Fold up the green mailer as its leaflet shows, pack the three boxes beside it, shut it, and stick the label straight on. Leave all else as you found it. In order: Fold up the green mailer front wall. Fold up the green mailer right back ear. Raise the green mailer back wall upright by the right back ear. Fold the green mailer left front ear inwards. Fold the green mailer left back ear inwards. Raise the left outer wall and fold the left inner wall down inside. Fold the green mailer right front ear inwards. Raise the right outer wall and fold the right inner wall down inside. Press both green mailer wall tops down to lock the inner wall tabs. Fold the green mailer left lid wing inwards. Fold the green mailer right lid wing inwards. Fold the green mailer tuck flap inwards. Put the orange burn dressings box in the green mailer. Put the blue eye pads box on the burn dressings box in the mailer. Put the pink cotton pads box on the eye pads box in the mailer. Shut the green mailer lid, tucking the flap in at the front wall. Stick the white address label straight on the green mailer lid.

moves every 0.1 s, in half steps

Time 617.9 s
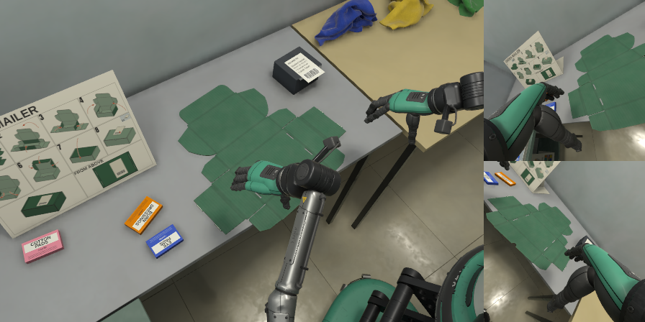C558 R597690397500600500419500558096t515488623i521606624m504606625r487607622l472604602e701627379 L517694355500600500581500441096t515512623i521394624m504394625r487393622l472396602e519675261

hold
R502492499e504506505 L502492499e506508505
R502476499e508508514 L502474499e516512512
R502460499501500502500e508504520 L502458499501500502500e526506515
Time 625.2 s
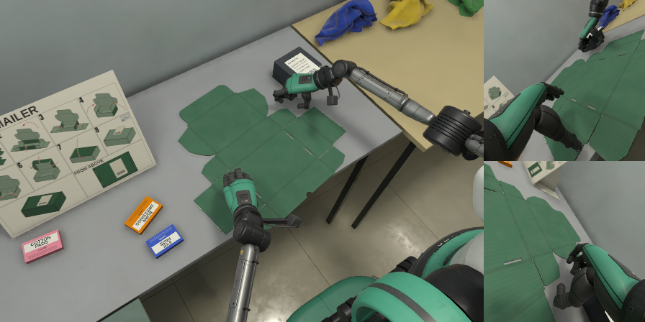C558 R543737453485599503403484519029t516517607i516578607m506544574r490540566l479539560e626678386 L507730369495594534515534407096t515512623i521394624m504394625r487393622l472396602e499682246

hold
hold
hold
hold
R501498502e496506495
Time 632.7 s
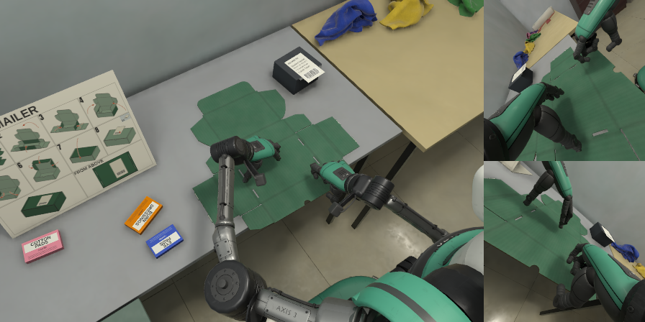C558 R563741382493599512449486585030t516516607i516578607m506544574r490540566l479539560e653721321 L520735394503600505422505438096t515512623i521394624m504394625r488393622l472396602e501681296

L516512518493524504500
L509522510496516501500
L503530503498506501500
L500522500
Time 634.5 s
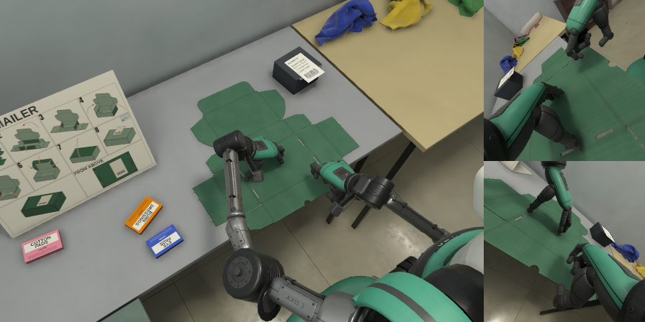C558 R563741382493599512449486585030t516516607i516578607m506544574r490540566l479539560e653721321 L522741397501600501415502448096t515512623i521394624m504394625r487393622l472396602e510687304

R499500498
hold
R500500500
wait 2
L500504500
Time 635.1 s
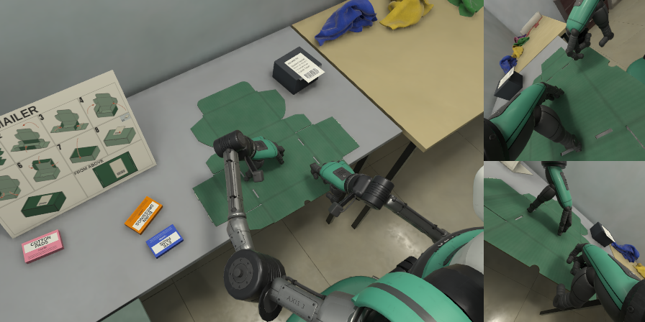C558 R563741382493599512449486585030t516516607i516578607m506544574r490540566l479539560e653721321 L522741397501600501415502448096t515512623i521394624m504394625r487393622l472396602e510687304

L500510500
L500514500
L500518500
L500522500
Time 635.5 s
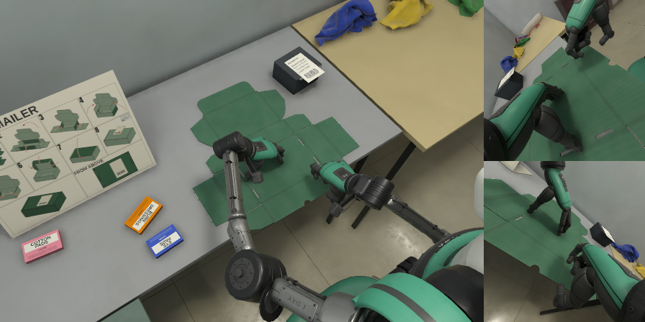C558 R563741382493599512449486585030t516516607i516578607m506544574r490540566l479539560e653721321 L522742397502600502415503448096t515513623i521394624m505394625r487393622l472396602e510687305

L499528498
L499532498t500498501
L499534496t500497501m498498501
L497534497
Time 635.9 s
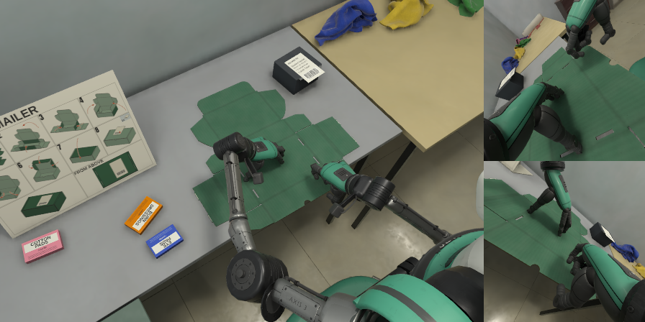C558 R563741381493599512449486585030t516516607i516578607m506544574r490540566l479539560e653721321 L523742397502600503415504448096t515515622i521394624m505396624r487393622l472396602e511688305

L497534497t500495502m498497502
Lm498496502
Lt500494502
L499536496t500494502m497496502
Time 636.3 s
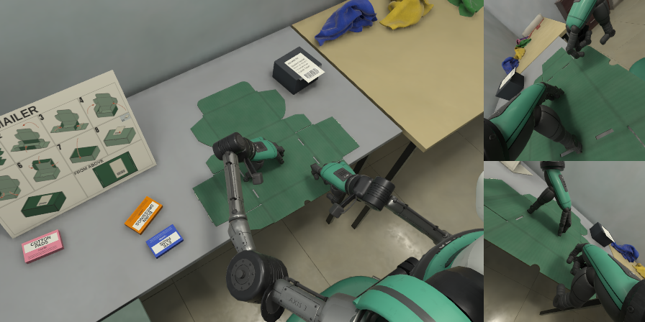C558 R563741381493599512449486585030t516516607i516578607m506544574r490540566l479539560e653721321 L522742397502600504415504448096t515514622i521394624m505395625r487393622l472396602e511688305

R497502503498498501500e516502537 L499538498t500494502m497496501
Re531500574 L499540498t500494502m497495501
R499504504e532496591 Lt500493502
R499504504e527488590
